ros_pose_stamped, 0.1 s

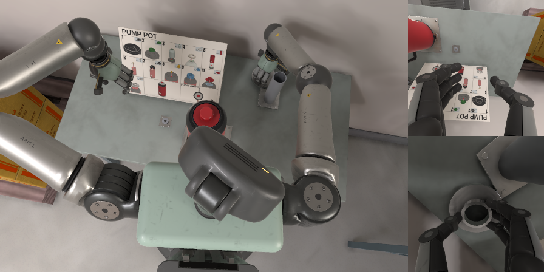R 675 -230 31, -1 0 -100, -79 62 1, 51, tips 0 -34 144, 23 26 146, 0 35 146, -23 24 146. L 448 326 334, 2 -1 -100, 14 99 -1, 54, tips 0 37 145, 23 -35 147, 0 -35 147, -23 -35 147. Base. Camera 0 15 1225, 30 1 -95, 5 -100 0
right_pose: {position: {x: 0.6752, y: -0.2298, z: 0.0307}, orientation: {x: 0.438, y: -0.899, z: -0.003, w: 0.007}}
right_gripper: {position: 0.0513}
right_thumb: {thumb_x: 0.0000, thumb_y: -0.0340, thumb_z: 0.1443}
right_index: {index_x: 0.0230, index_y: 0.0260, index_z: 0.1458}
right_middle: {middle_x: 0.0000, middle_y: 0.0351, middle_z: 0.1462}
right_ring: {ring_x: -0.0230, ring_y: 0.0244, ring_z: 0.1456}
left_pose: {position: {x: 0.4482, y: 0.3256, z: 0.3338}, orientation: {x: 0.068, y: 0.998, z: -0.004, w: 0.009}}
left_gripper: {position: 0.0539}
left_thumb: {thumb_x: 0.0000, thumb_y: 0.0365, thumb_z: 0.1448}
left_index: {index_x: 0.0230, index_y: -0.0348, index_z: 0.1467}
left_middle: {middle_x: 0.0000, middle_y: -0.0351, middle_z: 0.1470}
left_ring: {ring_x: -0.0230, ring_y: -0.0351, ring_z: 0.1469}
base: {forward: 0.0000, left: 0.0000, turn_left: 0.000}

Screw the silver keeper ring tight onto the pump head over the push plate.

right_pose: {position: {x: 0.6751, y: -0.2292, z: 0.0377}, orientation: {x: 0.438, y: -0.899, z: -0.004, w: 0.007}}
right_gripper: {position: 0.0363}
right_thumb: {thumb_x: 0.0000, thumb_y: 0.0014, thumb_z: 0.1309}
right_index: {index_x: 0.0230, index_y: 0.0098, index_z: 0.1412}
right_middle: {middle_x: 0.0000, middle_y: 0.0122, middle_z: 0.1412}
right_ring: {ring_x: -0.0230, ring_y: 0.0098, ring_z: 0.1412}
left_pose: {position: {x: 0.4481, y: 0.3257, z: 0.3339}, orientation: {x: 0.068, y: 0.998, z: -0.004, w: 0.009}}
left_thumb: {thumb_x: 0.0000, thumb_y: 0.0373, thumb_z: 0.1448}
left_index: {index_x: 0.0230, index_y: -0.0350, index_z: 0.1464}
left_middle: {middle_x: 0.0000, middle_y: -0.0354, middle_z: 0.1470}
left_ring: {ring_x: -0.0230, ring_y: -0.0358, ring_z: 0.1466}
base: {forward: -0.0001, left: 0.0000, turn_left: 0.000}
